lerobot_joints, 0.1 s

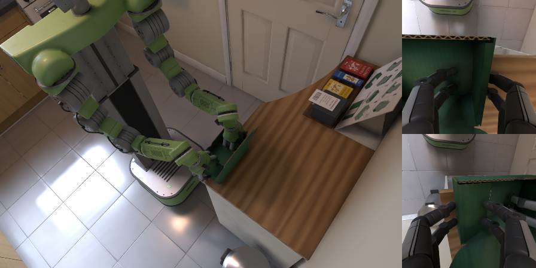R joints -13 -6 43 78 66 -134 -23, 498 -28 857, 10 30 -95, -4 95 29, 48, tips 18 -31 146, 18 33 147, -18 31 147, -18 -31 147. L joints -9 -8 50 67 126 134 48, 508 153 821, 7 7 -100, -1 100 7, 43, tips 19 29 147, 18 -29 146, -18 -29 146, -18 29 147. Torso joints 687. Base. Camera 903 -319 1962, -42 31 -85, 76 64 -14
{"right_j1.pos": -13.5, "right_j2.pos": -5.6, "right_j3.pos": 43.3, "right_j4.pos": 78.3, "right_j5.pos": 65.6, "right_j6.pos": -133.7, "right_j7.pos": -22.6, "right_grip.pos": 38, "right_thumb_x.pos": 18.4, "right_thumb_y.pos": -31.2, "right_thumb_z.pos": 146.3, "right_index_x.pos": 18.4, "right_index_y.pos": 32.6, "right_index_z.pos": 146.9, "right_middle_x.pos": -18.4, "right_middle_y.pos": 31.2, "right_middle_z.pos": 146.7, "right_ring_x.pos": -18.4, "right_ring_y.pos": -31.4, "right_ring_z.pos": 146.8, "left_j1.pos": -8.7, "left_j2.pos": -8.1, "left_j3.pos": 49.8, "left_j4.pos": 67.5, "left_j5.pos": 125.7, "left_j6.pos": 133.9, "left_j7.pos": 48.0, "left_grip.pos": 34, "left_thumb_x.pos": 18.8, "left_thumb_y.pos": 29.3, "left_thumb_z.pos": 146.8, "left_index_x.pos": 18.4, "left_index_y.pos": -29.3, "left_index_z.pos": 146.3, "left_middle_x.pos": -18.4, "left_middle_y.pos": -28.7, "left_middle_z.pos": 146.5, "left_ring_x.pos": -18.4, "left_ring_y.pos": 29.0, "left_ring_z.pos": 146.5, "t1.pos": 686.9, "forward.pos": 0.0, "left.pos": 0.0, "turn_left.pos": 0.0}

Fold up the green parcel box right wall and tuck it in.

{"right_j1.pos": -13.6, "right_j2.pos": -5.4, "right_j3.pos": 43.2, "right_j4.pos": 78.0, "right_j5.pos": 65.3, "right_j6.pos": -133.8, "right_j7.pos": -22.6, "right_grip.pos": 36, "right_thumb_x.pos": 18.4, "right_thumb_y.pos": -30.2, "right_thumb_z.pos": 146.3, "right_index_x.pos": 18.4, "right_index_y.pos": 31.1, "right_index_z.pos": 146.9, "right_middle_x.pos": -18.4, "right_middle_y.pos": 29.8, "right_middle_z.pos": 146.7, "right_ring_x.pos": -18.4, "right_ring_y.pos": -29.8, "right_ring_z.pos": 146.8, "left_j1.pos": -9.3, "left_j2.pos": -8.1, "left_j3.pos": 48.3, "left_j4.pos": 67.8, "left_j5.pos": 126.0, "left_j6.pos": 131.9, "left_j7.pos": 50.1, "left_grip.pos": 53, "left_thumb_x.pos": 18.4, "left_thumb_y.pos": 29.4, "left_thumb_z.pos": 146.9, "left_index_x.pos": 18.4, "left_index_y.pos": -53.8, "left_index_z.pos": 149.4, "left_middle_x.pos": -18.4, "left_middle_y.pos": -28.7, "left_middle_z.pos": 146.8, "left_ring_x.pos": -18.4, "left_ring_y.pos": 28.7, "left_ring_z.pos": 146.4, "t1.pos": 686.2, "forward.pos": 0.0, "left.pos": -0.1, "turn_left.pos": 0.0}
